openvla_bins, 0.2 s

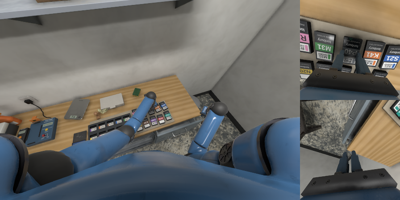R 400 114 742, 15 30 94, -86 -43 27, 13. L 8 94 925, 0 54 84, 94 -29 19, 37. Base. Camera 869, 0 -54 -84

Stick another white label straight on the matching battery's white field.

128 128 128 128 128 128 36 128 128 128 128 128 128 141 128 128 128
